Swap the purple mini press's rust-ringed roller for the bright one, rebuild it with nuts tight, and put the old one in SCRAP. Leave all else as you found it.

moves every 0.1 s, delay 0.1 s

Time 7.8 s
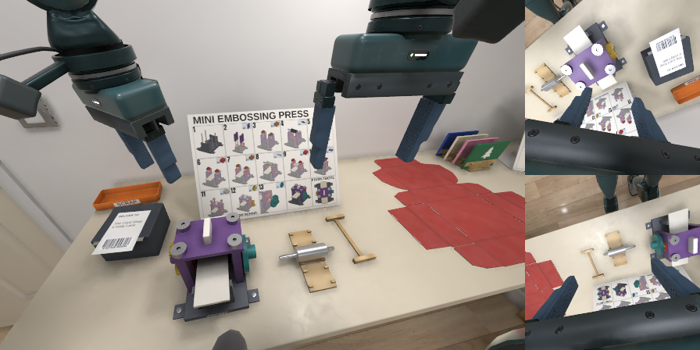C535 R533533304500600500401500485110e603492279 L460550310510599511425500566052e395496259 E492535

L487557485504540495500e464542495
L488554485503538494500e469542494
L491544487502530495500e478534495
L494530491501520497500e487522496
L497515495500511499500
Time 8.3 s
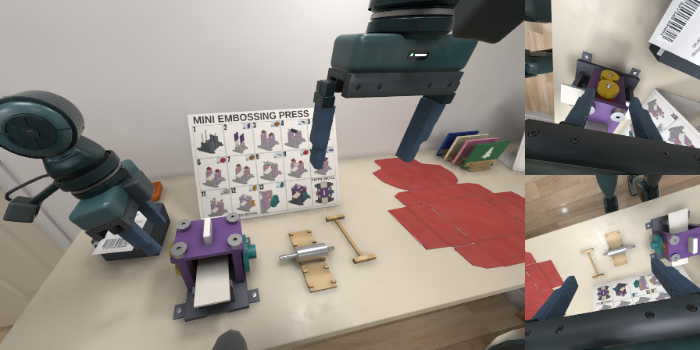C535 R533533304501600500401501485110e603492279 L455574303525597507474500597052e382513256 E492535

hold
hold
hold
R500500500500500500460 L504506502
R500500500500500500460 L508513502
R500500500500500500460 L510516502501499500500
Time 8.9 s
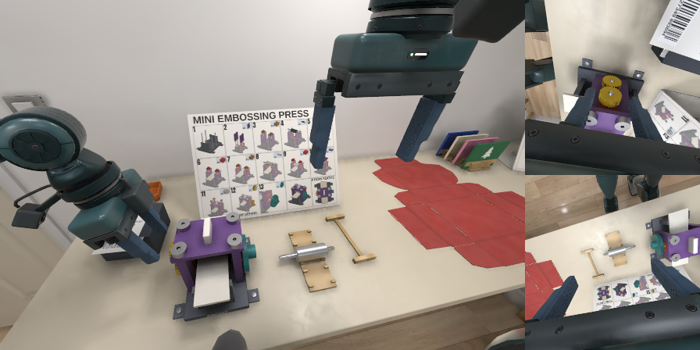C535 R533532304501600500401501485103e603492279 L456579303525597505480500598052e381516258 E492535

R500500500500500500460 L509515502
R500500500500500500460 L507514501500500500500
R500500500500500500460 L506512501
R500500500500500500465 L504506501
hold
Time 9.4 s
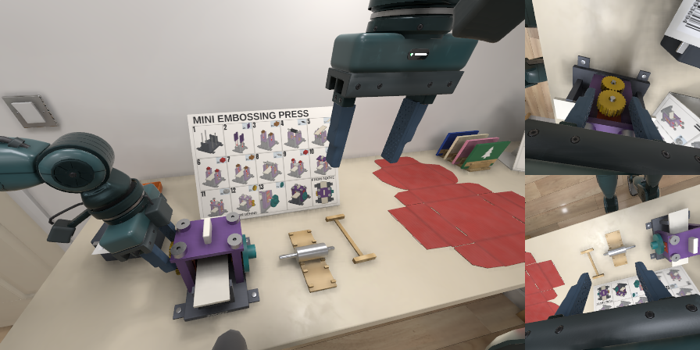C535 R533532303501600500401501485058e603492279 L460586304525597505479500598052e383517263 E492535

L500500500
hold
L500500500500500500460
L500500500500500500460
L500500500500500500460
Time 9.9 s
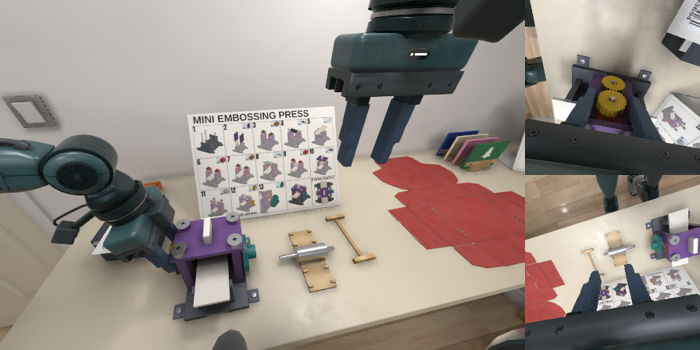C535 R533532303501600500401501485037e603492279 L460586304525597506479500598046e383517263 E492535

L500500500500500500462
hold
hold
R496503500500512500500 L492500499
R491507500500526500500 L485500497
R486510500500538500500 L483500497e490503485
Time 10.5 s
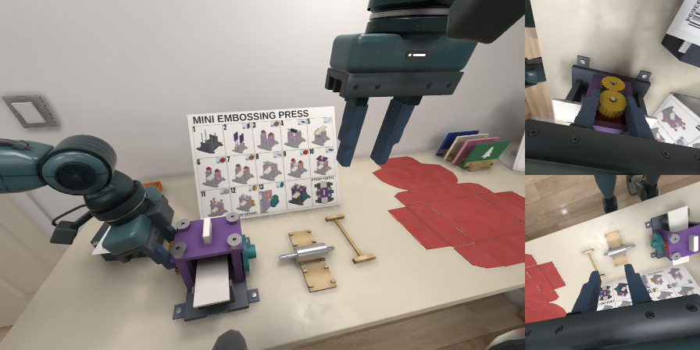C535 R532533303500600500400500498037e601490279 L458586303525597506479500598037e381519260 E492535

R483511500500548500500e487490501 L483499497
R482512500500552500500e487495507 L481496496500500502500
R482513500499553501500e487498509 L475493494499500503500
R482513500500553501500e486495505 L463493491499500505500
R482513500500553500500e485493504 L451495488499500507500
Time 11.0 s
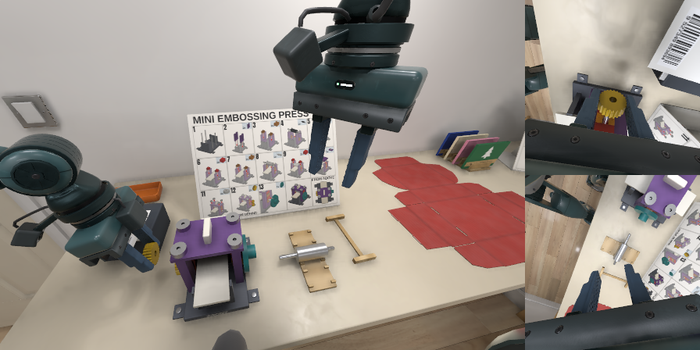C535 R523540303500600499438501578037e594487281 L446584301523597505479500598037e375521248 E492535

R481512499500553500500e483492503 L444498486498500507500
R482512500500553500500e484494505 L442501486498500507500
R482513500500553500500 L442505487498500508500
R482513500500552501500e482493502 L444508487499500508500
R482512500500552501500e482494502 L445512487499500508500
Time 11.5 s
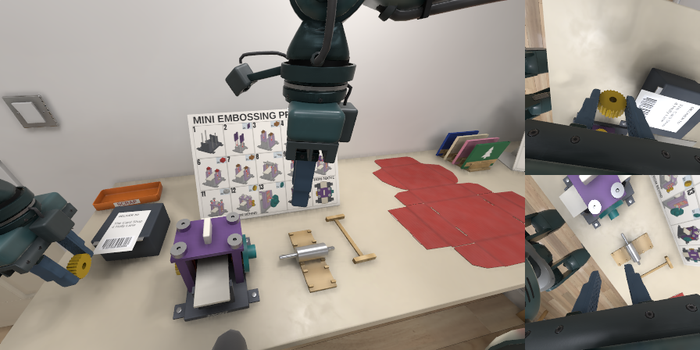C535 R514547303500600499523500597037e585483283 L419584294511599503479500598037e369531231 E492535

R483512500500553500500e480494502 L450516488498500508500
R482512500500553500500e479495502 L465518492498500506500
R482513500500553500500e479496503 L480517496499500504500
R483513500500553500500e479497503 L492510499
R482513500500553501500e479497503
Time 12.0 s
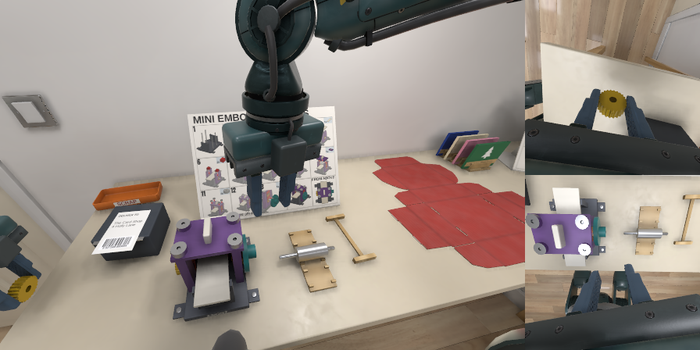C535 R503554303500600500597500523037e572480284 L397592288500600500480500598037e368542218 E492535

R482512500499552501500e478496500 L499500500
R483512500499552500500e477497501
R482512500500552500500e476497499
R483512500500550500500e477498500
R486510500500541500500e481498497
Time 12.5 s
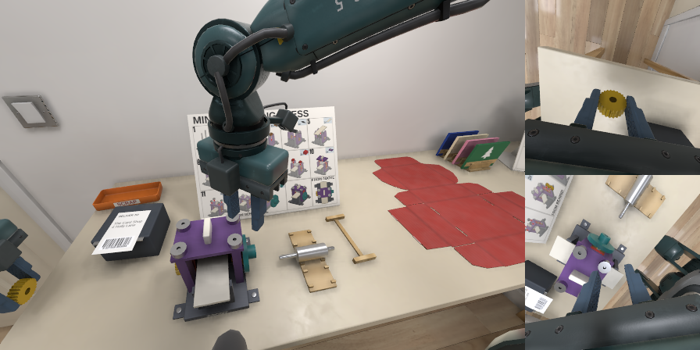C535 R493561303500600500573500431037e559478284 L396593288500600500480500598037e368542218 E492535

R491507500500528500500
R495503499500515500500
hold
hold
hold
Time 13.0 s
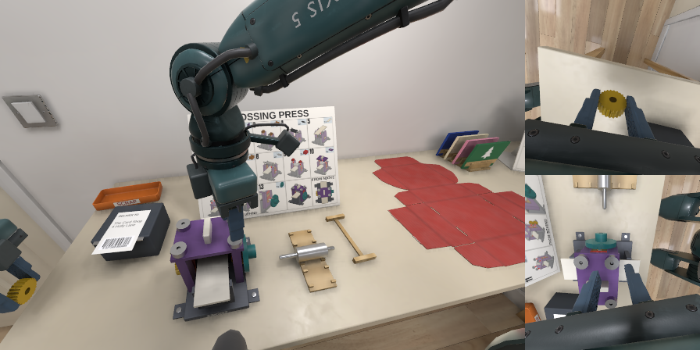C535 R490564303501600500543500410037e554477283 L396593288500600500480500598037e368542218 E492535

R501506501500507501500
R501512502499513501500
R500517501499513500500
R500519500500511500500
R500517499500506500500
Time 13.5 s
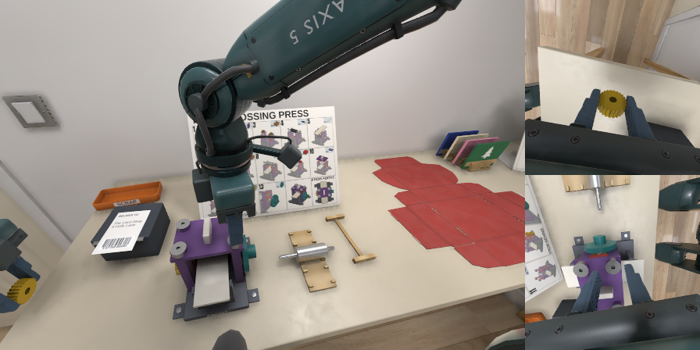C535 R490569303500600500528500404037e551478283 L396593288500600500480500598037e368542218 E492535

R500513500
R500508500500500500500
hold
hold
hold
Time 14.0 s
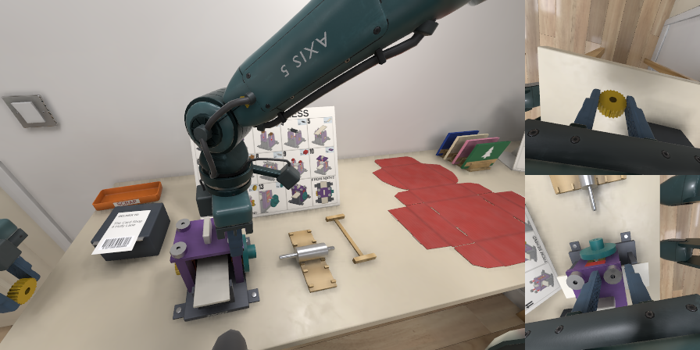C535 R490574303500600500524500403037e550478283 L396593288500600500480500598037e368542218 E492535

R500500500500500500464
hold
hold
hold
R500500500500489500500
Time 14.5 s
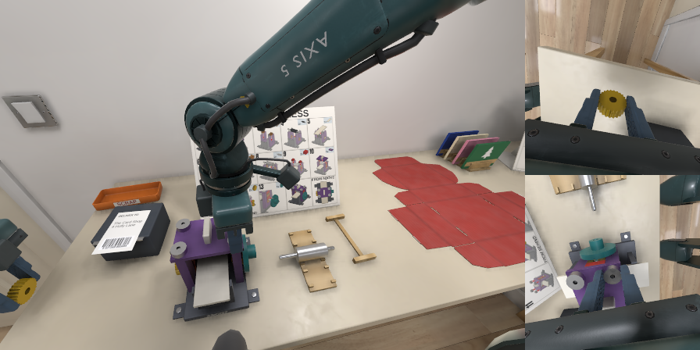C535 R490574303500600500524500403025e550478283 L396593288500600500480500598037e368542218 E492535

R500500500500468500500
R500500500500454500500
R500500500500450501500
R500500500500450501500
R500500501500449501500
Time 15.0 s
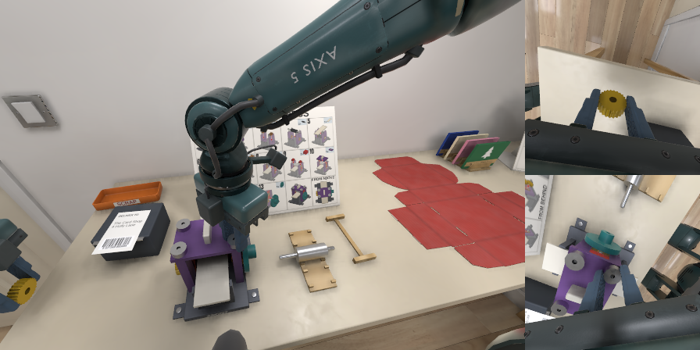C535 R490574303500600499586500449024e556485293 L396593288500600500480500598037e368542218 E492535

R500499501501449501500
R500499501501450501500
R500499501501461501500
R500499501500482501500
hold
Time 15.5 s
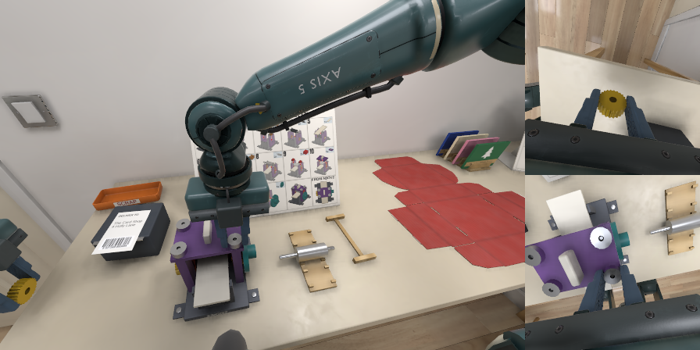C535 R490574303501600499598499520024e559492300 L396593288500600500480500598037e368542218 E492535

hold
R500499508501501501513
R501499514
R504499515
R506501503
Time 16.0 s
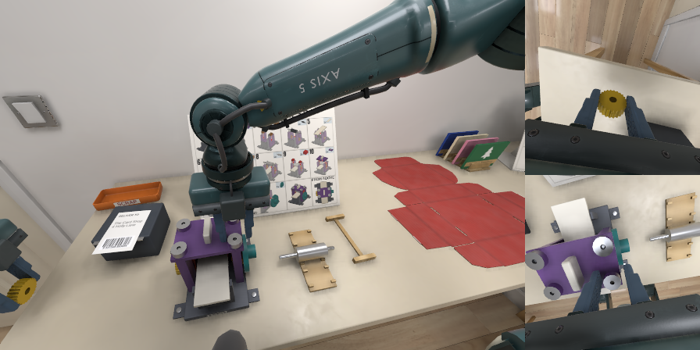C535 R490574307500600500598500521037e561493301 L396593288500600500480500598037e368542218 E492535

R505500492500500500500
R504499484
R506499481
R508500483
R512501488e506494494
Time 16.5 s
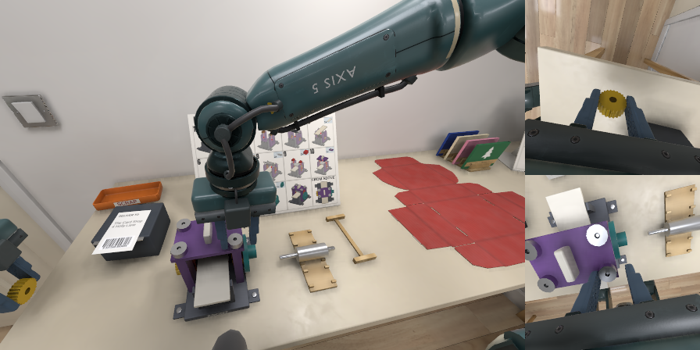C535 R492574301499600500598501521038e563491300 L397593288500600500480500598037e368542218 E492535

R517501494
R520501501
R518501508
R510501513
R503501517
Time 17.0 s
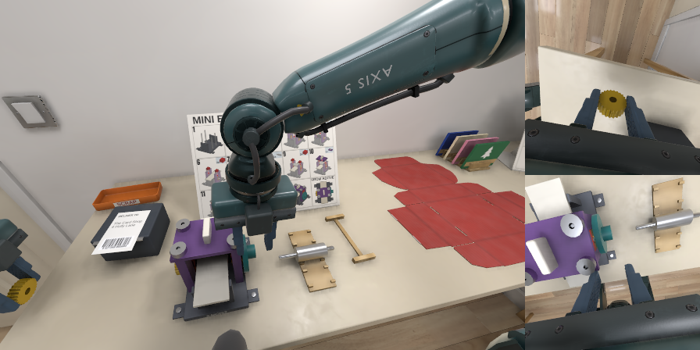C535 R500574301500600499598500522037e570491299 L396593288500600500480500598037e368542218 E492535

R498501519
R494501518
R490501514
R486501509 L500500500
R482502502
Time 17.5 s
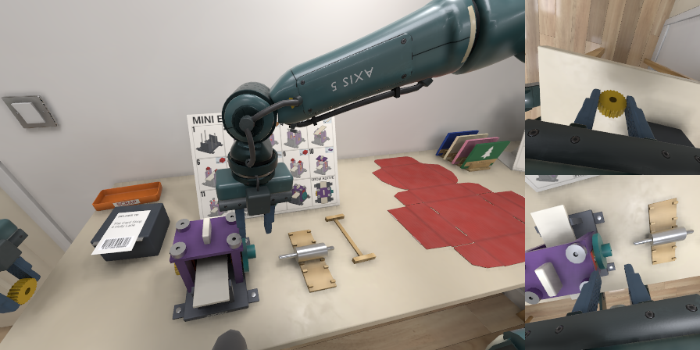C535 R497574310500600500598500521037e567493301 L396593288500600500480500598037e368542218 E492535

R482502495
R488501489
R493501483
R499501478
R505501478
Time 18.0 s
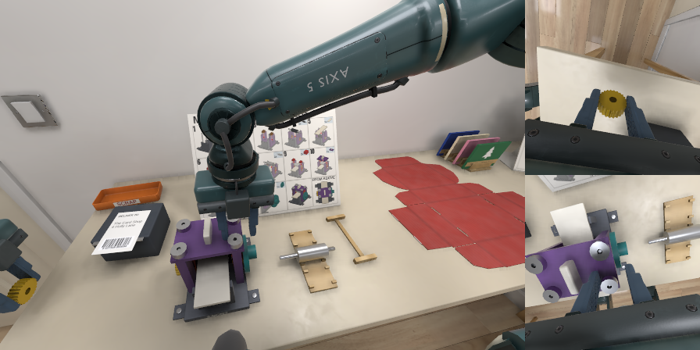C535 R491574305499600501598501521038e562492300 L397593288500600500480500598037e368542218 E492535

R509501483
R512501487
R517501492
R520501500
R518501509
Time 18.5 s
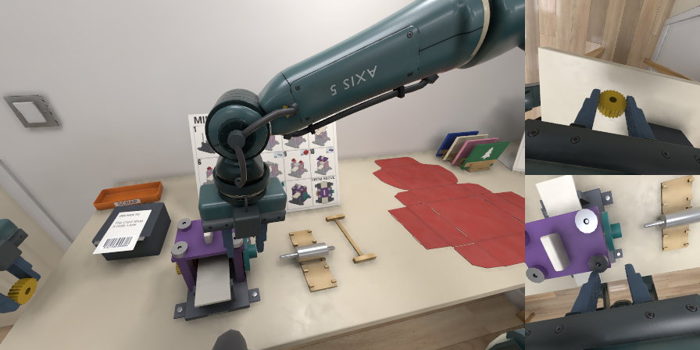C535 R496574299499600500598501522038e565491299 L397593288500600500480500598037e368542219 E492535

R511501513
R504501517e502501500
R498501519
R494502517
R492502514
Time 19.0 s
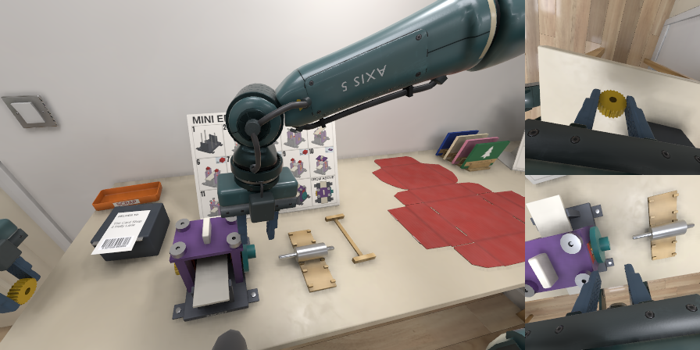C535 R499573307500600499598500521036e569493300 L396593288500600500480500598037e368542218 E492535

R487501509
R482501503
R481502495
R485502489
R492501483
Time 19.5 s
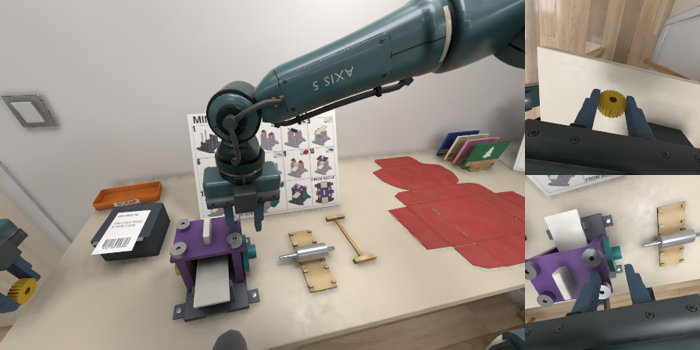C535 R493574309500600501598500521037e564493301 L397593288500600500480500598037e368542218 E492535

R499501479
R505501478
R506501482
R502501488
R498501494499504499500
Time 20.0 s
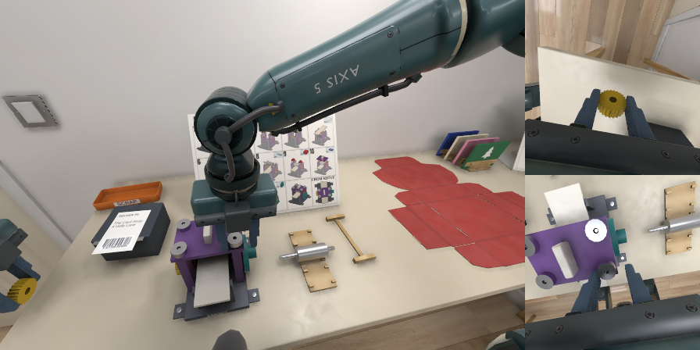C535 R492574301499600500598501521038e562491299 L397593288500600500480500598037e368542218 E492535

R495499504499524499500
R494498512499546499500
R496498509499556500500e486483483
R499499503500553500500
R500500500500533500500
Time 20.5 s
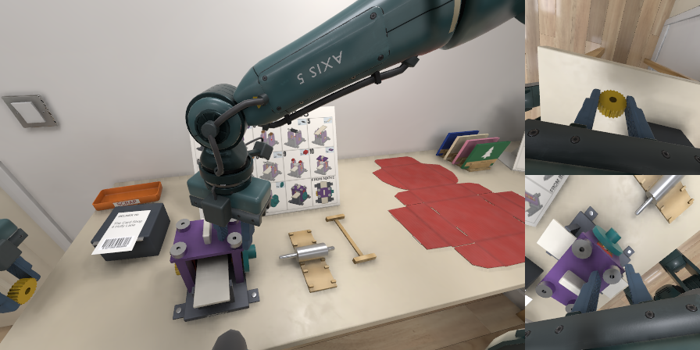C535 R490573303500600499589500455037e557486295 L397593288500600500480500598037e368542218 E492535

R500501500500512500500
hold
hold
R500500499500499500463
hold
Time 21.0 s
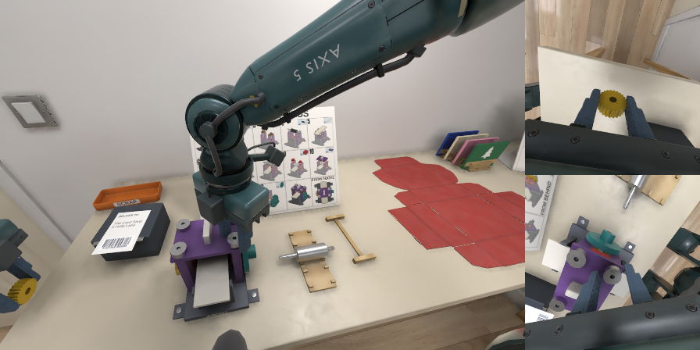C535 R490573303500600500579500438033e555484291 L397593288500600500480500598037e368542218 E492535

hold
hold
R501500500500496500500
R501500500500476500500
R501500500500454500500
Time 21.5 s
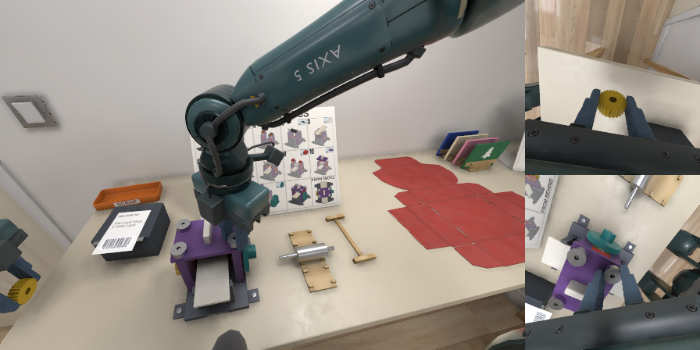C535 R490573303500600499587500452024e557485293 L397593288500600500480500598037e368542218 E492535

R501500500500445500500
R501499500501442500500
R501499500501442500500
R501499500501443500500e507517514
R501499500500443500500
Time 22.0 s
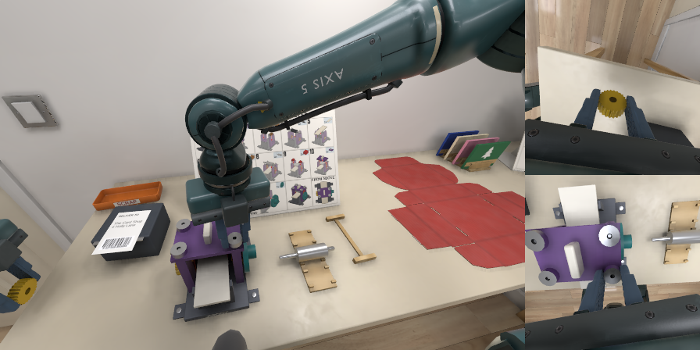C535 R490573303500600500584500554024e561496303 L397593288500600500480500598037e368542218 E492535

R501499500500443500500
R501499500501443500500e505516511
R501499500501443500500
R501499501500442500500
R501499501500443500500e503515508
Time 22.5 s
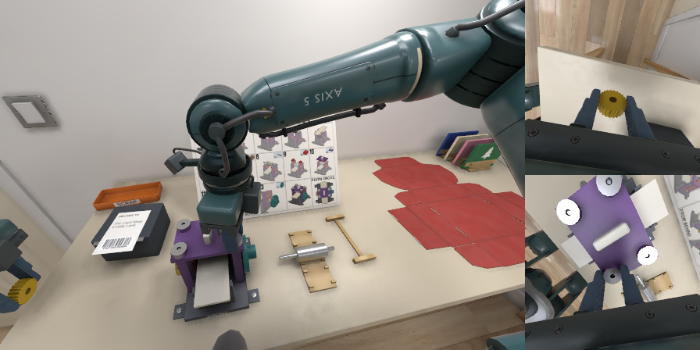C535 R490573303501600500490500600024e563506310 L397593288500600500480500598037e368542218 E492535

R501499501501443501500
R501500500501443500500
R501500500501443500500
R501500501500442500500e501512505
R501500501500442500500
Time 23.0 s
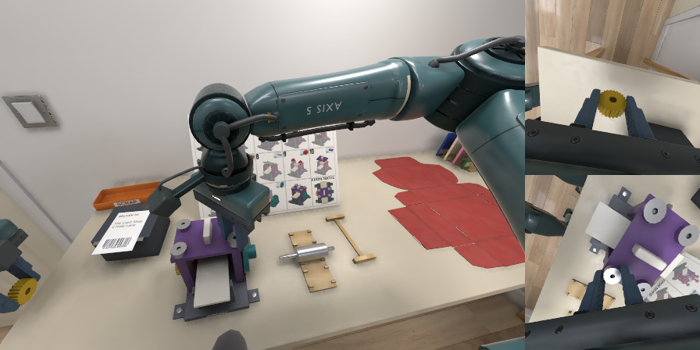C535 R490573303500600501412499547024e565512313 L397593288500600500480500598037e368542218 E492535

R501500501501444500500
R501500501501443500500
R501500501501443499500
R501500501501443499500e498512504
R501500501501443500500
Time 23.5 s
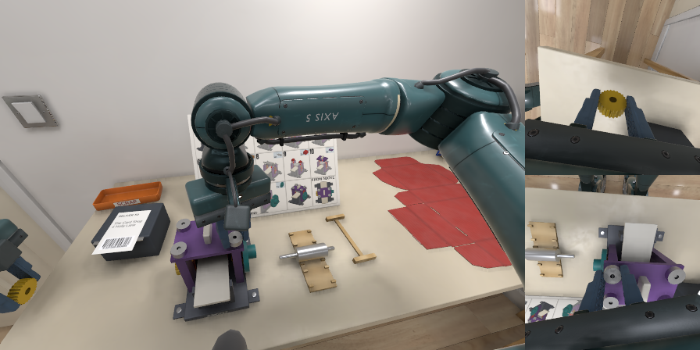C535 R490573303500600500424500435024e564521316 L397593288500600500480500598037e368542218 E492535

R501500501501443500500e499510503
R501500501501447500500
R501498501501467500500
R501496501
R500496500
